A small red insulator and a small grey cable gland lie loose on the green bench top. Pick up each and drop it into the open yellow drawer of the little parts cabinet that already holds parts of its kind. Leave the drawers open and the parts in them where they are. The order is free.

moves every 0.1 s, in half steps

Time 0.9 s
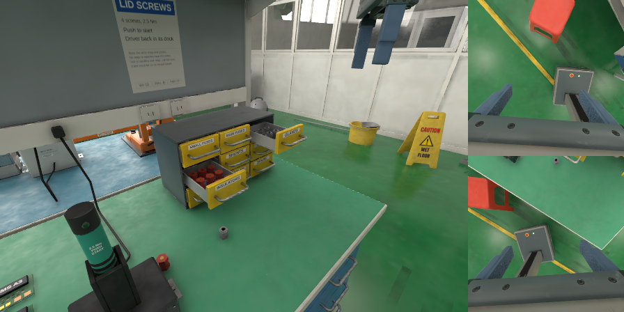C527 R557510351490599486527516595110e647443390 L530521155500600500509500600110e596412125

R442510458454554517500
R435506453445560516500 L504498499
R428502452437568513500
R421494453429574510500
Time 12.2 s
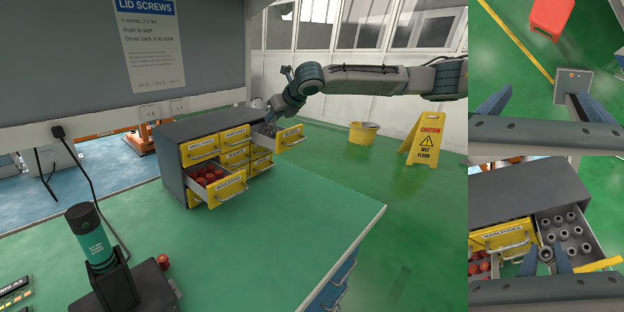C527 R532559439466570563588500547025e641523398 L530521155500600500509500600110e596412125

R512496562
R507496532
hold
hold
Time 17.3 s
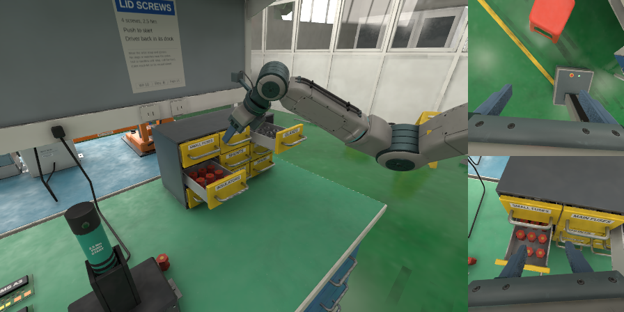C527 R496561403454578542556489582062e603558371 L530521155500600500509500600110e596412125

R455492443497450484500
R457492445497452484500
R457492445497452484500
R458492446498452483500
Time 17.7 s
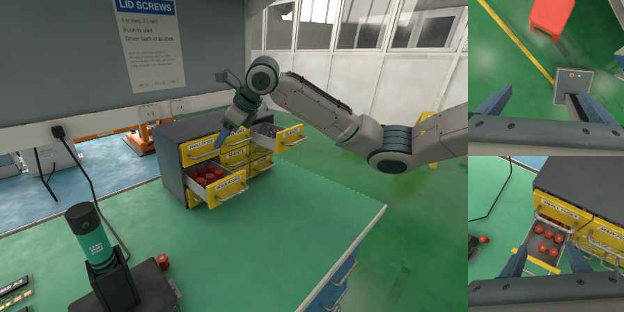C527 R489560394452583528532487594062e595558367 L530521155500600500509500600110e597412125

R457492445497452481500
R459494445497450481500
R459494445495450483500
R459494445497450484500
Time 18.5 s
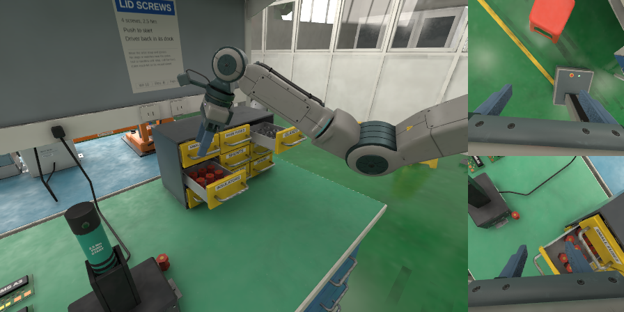C527 R475559377461592501477489597062e576552356 L530521155500600500509500600110e597412124

R457492442498452483500
R455492441497452484500
R454492436497452484500
R450492435497452484500
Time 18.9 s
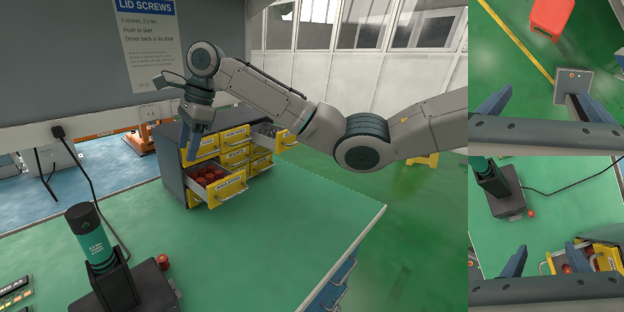C527 R468559368471595491452494587062e564545349 L530521155500600500509500600110e597412124

R446492430498452483500
R435492421498458486500
R430492415498468489500
R431492416499480493500
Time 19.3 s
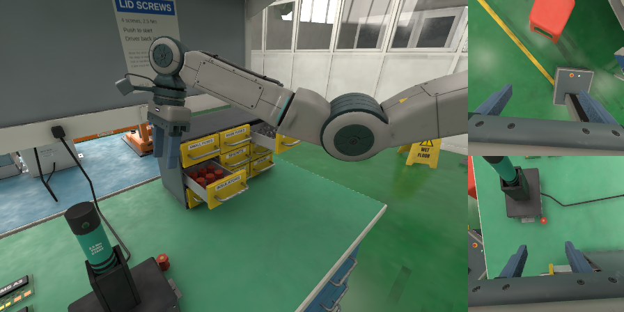C527 R457558356481597484433500575062e552533339 L530521155500600500509500600110e597412124

R439492428
R460494452
R480494475
hold
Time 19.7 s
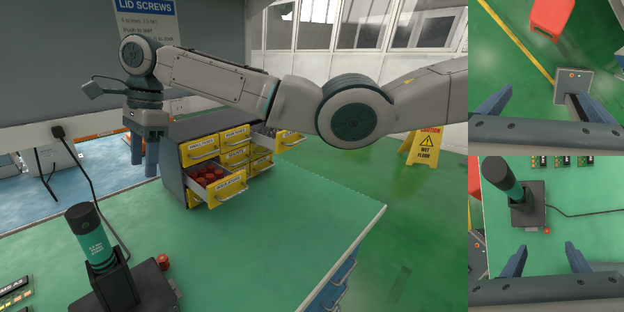C527 R451558348483597484431500573062e546523333 L530521155500600501509499600110e597412124

hold
hold
hold
hold
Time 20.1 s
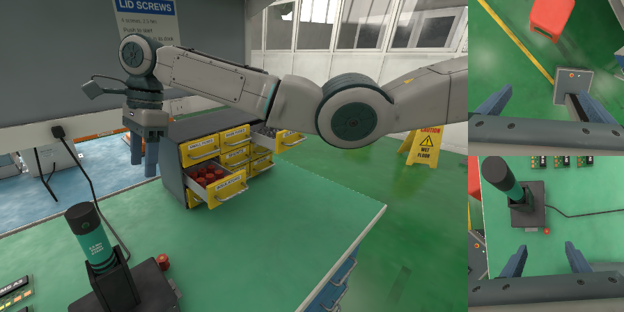C527 R451558348483597483431500573062e545523332 L530521155500600500509500600110e597412124

hold
R504498502
hold
hold
R504500502 L503500500
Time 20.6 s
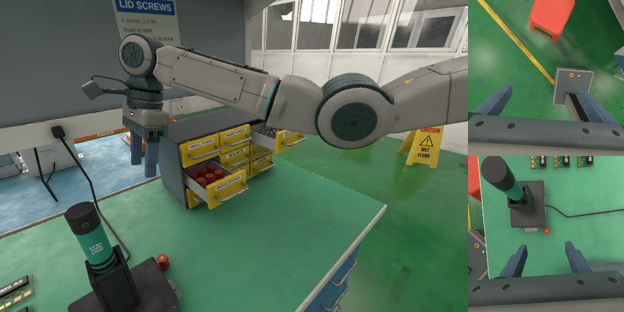C527 R451558348483597484431500573062e546523332 L530521155500600501509499600110e597412124

R504508502e497502500 L503506500e493508507
R503518500e497514500 L503518500e494520505
R503532500e497528500 L503532500e494534505
R503544500e497540500 L503544500e494546505
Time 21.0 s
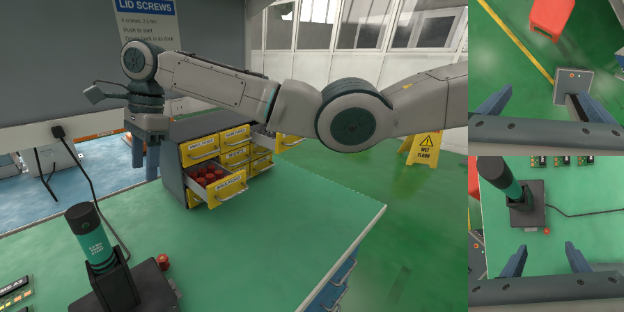C527 R451560348483597483431500573062e546526332 L530524155500600501509499600110e597415124

R503556500e499550499 L503556500e490554504
R503566500e499556499 L503568500e486560502
R503566500e499556499 L503566500e487560503
R503560500e499554499 L503562500e490560504
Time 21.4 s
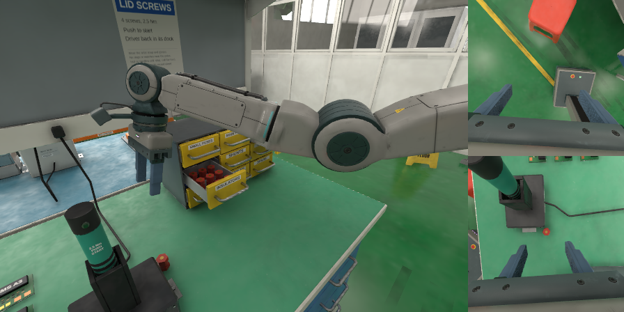C527 R451570348483597484431500573062e546535332 L530534155500600500509500600110e596424124

R503556500e499552499 L503556500e494558505
R503554500e497552500 L503554500e494558505
R503556500e499554499 L503556500e494558505
R503556500e499554499 L503556500e494558505
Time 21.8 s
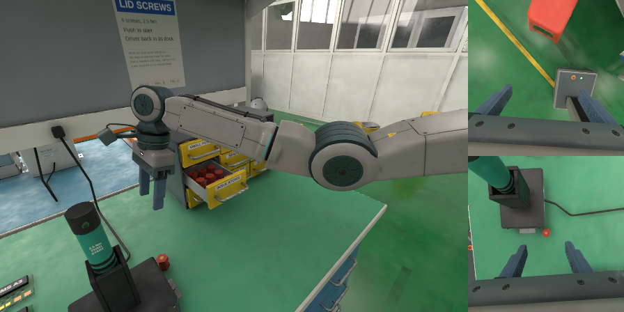C527 R451580348483597484431500573062e546544332 L530543155500600500509499600110e596433124

R503558500e499554499 L503558500e493558504
R503556500e499552499 L503556500e494556505
R503556500e499552499 L503556500e493556504
R504556499e499552499 L503556500e493556504
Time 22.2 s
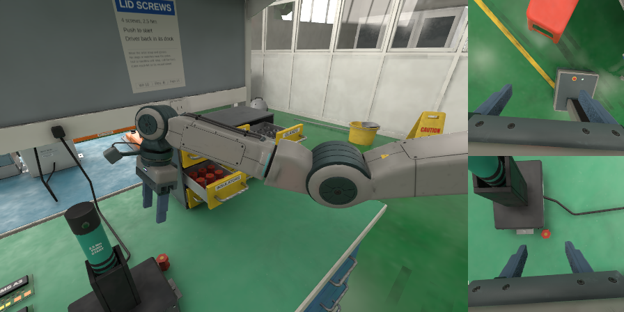C527 R450589348483597484431500573062e546553332 L530553155500600500509500600110e596442124

R504552499e499550499 L503554500e494556505
R503552500e497552500 L503554500e494556505
R503554500e497552500 L503554500e494558505
R503556500e497552500 L503556500e494558505
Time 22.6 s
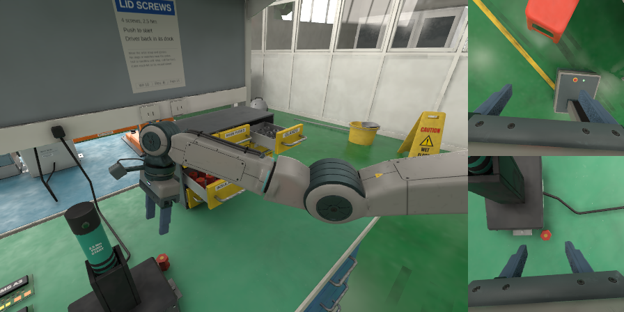C527 R451598348483597483431500573062e546562332 L530562155500600500509499600110e596451124

R503556500e499554499 L503554500e494558505
R503556500e499554499 L503556500e494558505
R503556500e499554499 L503556500e494558505
R503552500e497552500 L501554499e496556504
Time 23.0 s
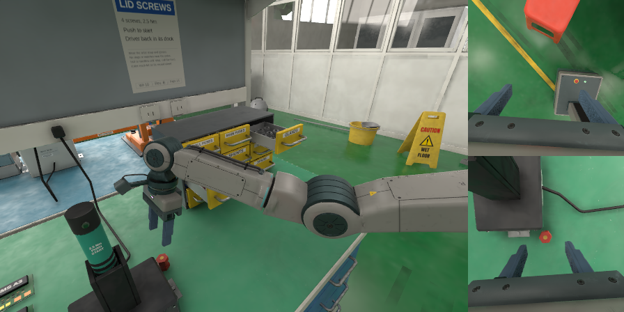C527 R451607348483597484431500573062e546572332 L530571155500600500509500600110e596461124

R503544500e497548500 L501544499e500554506
R503530500e497536500 L503532500e501542507
R503516500 L503518500
hold
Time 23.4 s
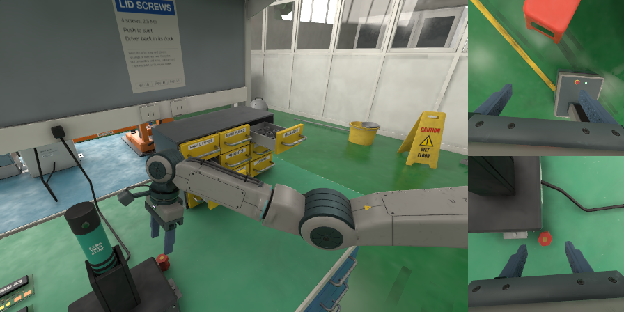C527 R450614348483597484431500573062e546579332 L530577155500600501509499600110e597468124

hold
L503500500
hold
hold
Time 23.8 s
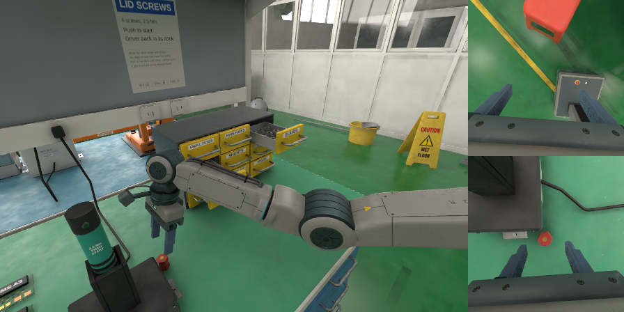C527 R451614348483597484431500573062e545579332 L530578155500600501509499600110e597468124

hold
R501516499500500500492
R502536496
R499558493
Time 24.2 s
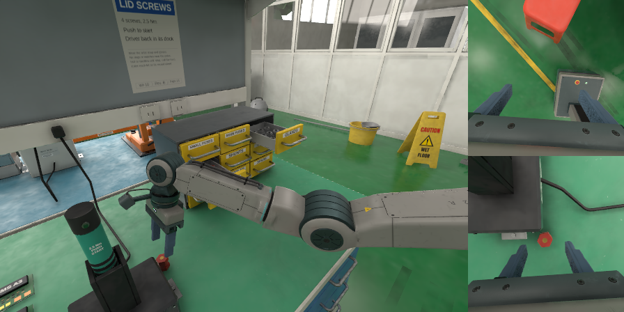C527 R450617348483597484431500573062e546579332 L530577155500600501509499600110e597468124

R498566491
R496562493
R499550493
R500530497500500503500
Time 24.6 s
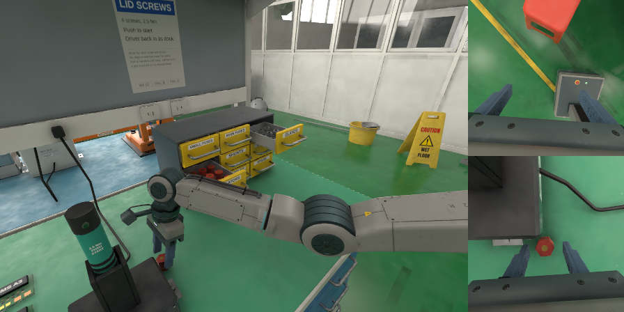C527 R450627347483597483431500573054e546581331 L530578155500600500509499600110e597468124

R503514497
hold
R503500500500500500460
R503498500500500500460
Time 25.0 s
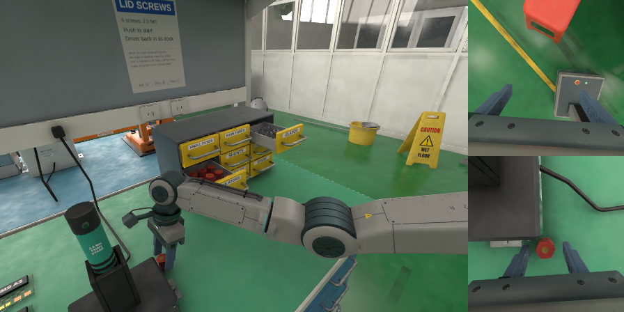C527 R449628347482597483431500573054e546583331 L530578155500600500509500600110e597468124

R503498500500500500460
hold
hold
R503498500500500500461
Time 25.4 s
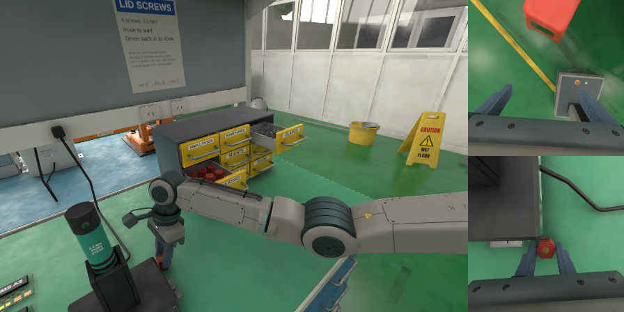C527 R449628347482597483431500573030e546583331 L530578155500600501509499600110e597468124

hold
hold
hold
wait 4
R499472511500508500500
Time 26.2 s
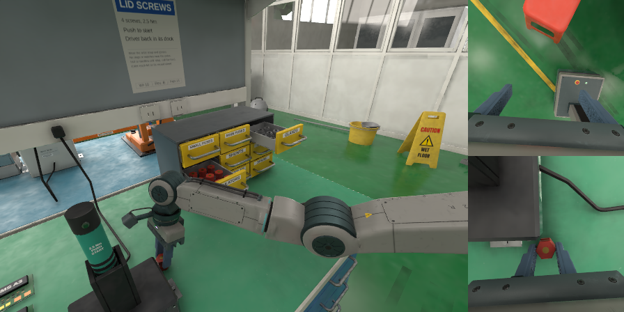C527 R449628347482597483431500573030e546582331 L530578155500600501509499600110e597468124

R496446522501518499500
R495414539503530500500
R498396549503538500500
R505392557504544502500
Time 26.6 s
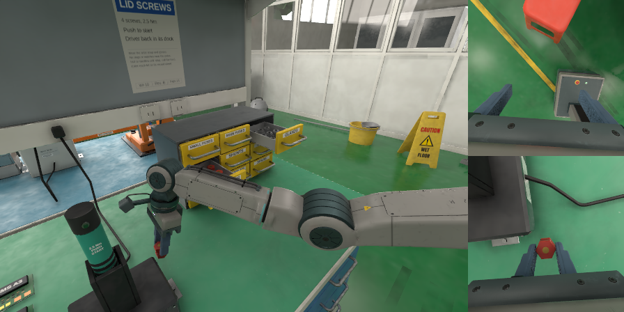C527 R448618351481597487441499581030e545578333 L530578155500600500509500600110e597468124

R509392561504548502500
R515400562504550502500
R518404559503550503500
R522408558503550503500
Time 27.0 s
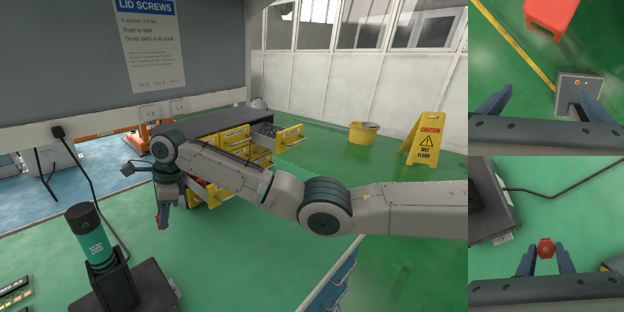C527 R450602361477597494464497593030e545573336 L530578155500600500509499600110e597468124

R526414557501550504500
R531420556500548503500
R534424553500548506500
R535430552500548506500
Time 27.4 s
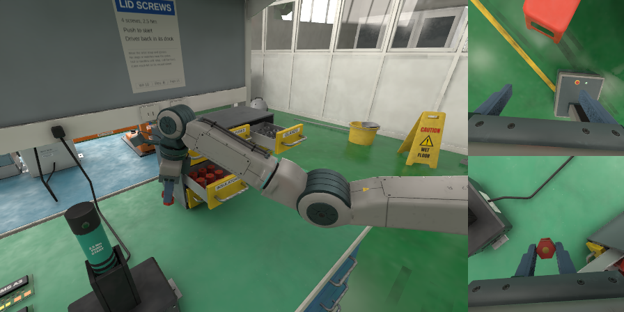C527 R454590370475597501490496599030e546571341 L530578155500600501509499600110e597468124

R538436549500550506500
R541444549500550506500
R545452548498550507500
R547462547498548507500
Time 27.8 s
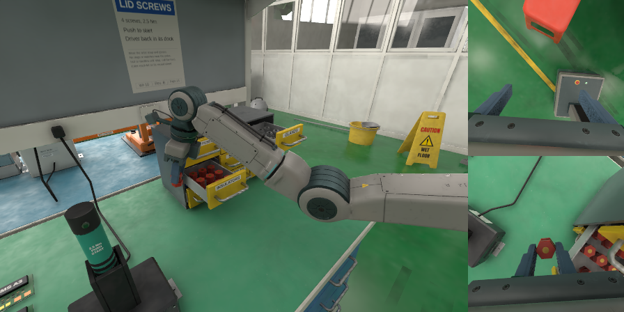C527 R459581378473596508518497598030e548572345 L530578155500600500509499600110e596468124

R550472547497548505500
R554486546497548505500
R557502546497548505500
R561530545497546503500
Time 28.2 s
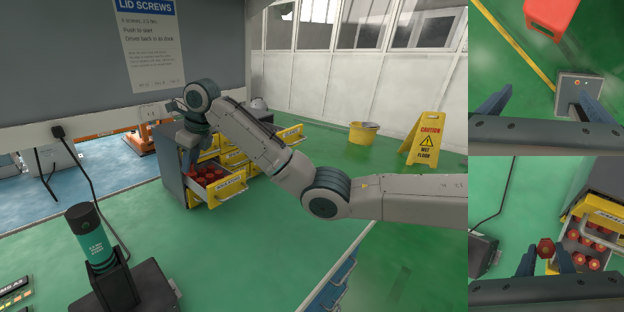C527 R467578385472595514543499590030e552576350 L530578155500600500509499600110e596468124

R560556541497542500500
R553574533497532497500
R544578523496522496500
R535570515498512494500
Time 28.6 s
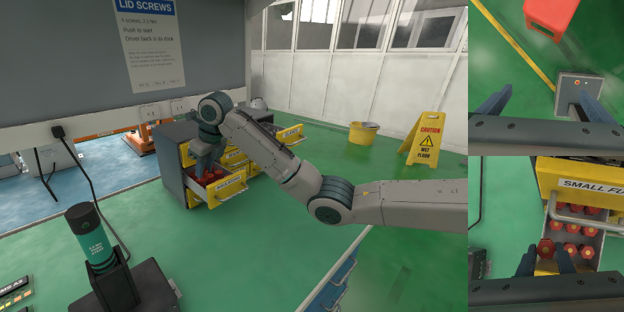C527 R476588391476595518560500580030e559586354 L530578155500600500509500600110e596468124

R526556509
R517534504
R510516502
hold
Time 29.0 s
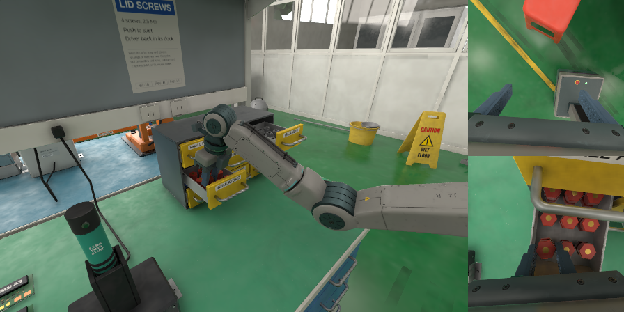C527 R479595392478596518562500579030e563591356 L530578155500600500509500600110e596468124

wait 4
R500496500
hold
hold
R501496499
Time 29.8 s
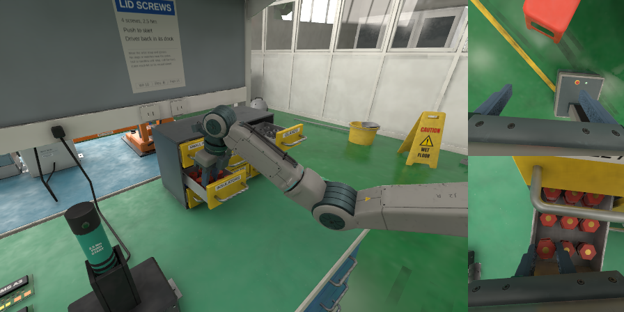C527 R478596392478596518562500579030e563590356 L530578155500600500509500600110e596468124

hold
hold
R501496499500500500512
hold
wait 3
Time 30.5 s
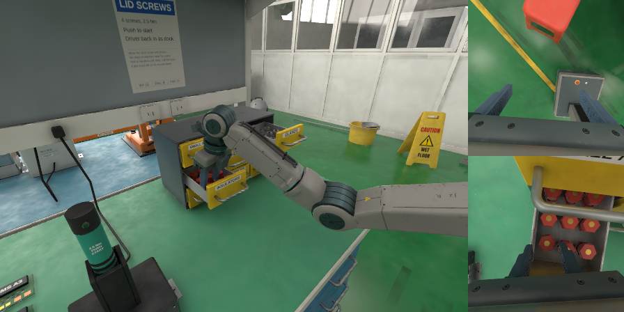C527 R478595392478596518561499579042e562590356 L530578155500600500509500600110e596468124

hold
R503472500501500501500
R501444501502500506540
R499408501510500515540
R497386503517500522540
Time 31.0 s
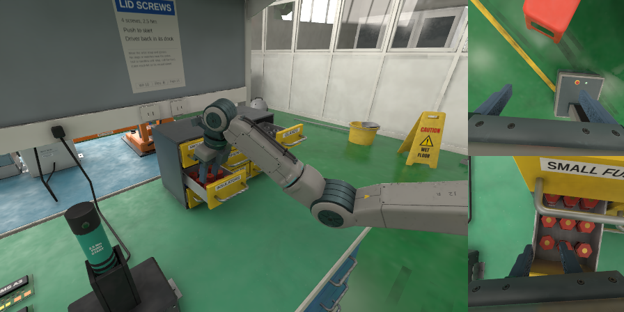C527 R478589392476595519561500579042e561588356 L530578155500600500509500600110e596468124

R497378503521500527540
R496386504521500527540
R498410504516500521540
R500436503509500513528
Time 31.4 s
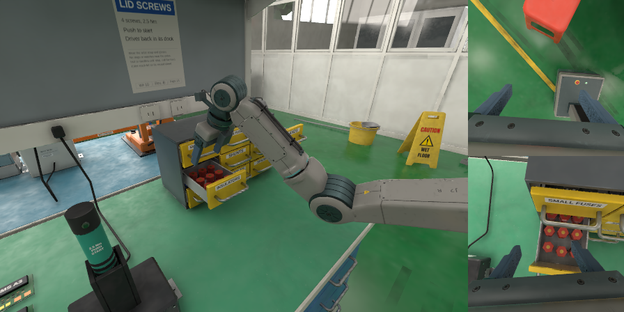C527 R477572393463588529561500579082e560585356 L530578155500600500509500600110e596468124

R501462501
hold
hold
hold
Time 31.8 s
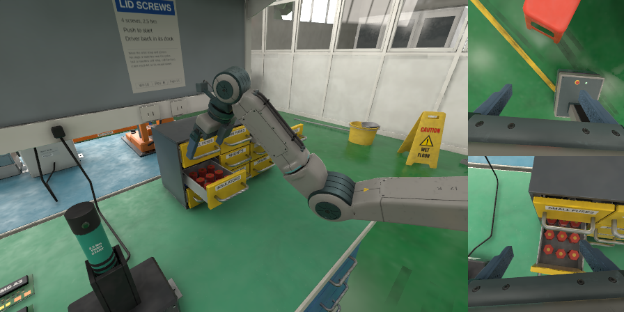C527 R477567393461587530562500579110e559583356 L530578155500600500509500600110e596468124

R501496499
hold
hold
hold
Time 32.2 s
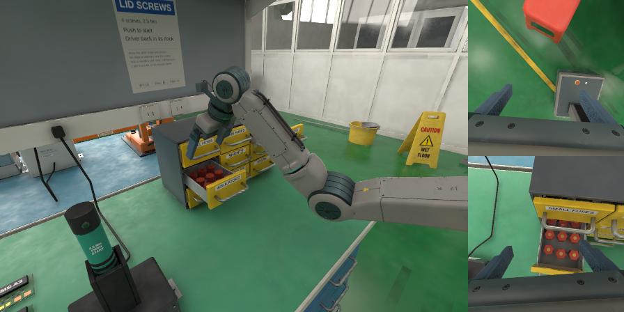C527 R477567393461587530562500579110e559583356 L530578155500600500509500600110e596468124

hold
hold
hold
hold
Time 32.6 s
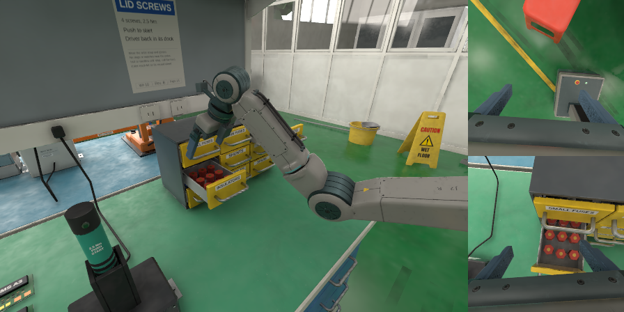C527 R477567393461587530562500579110e559583356 L530578155500600500509500600110e596468124

done
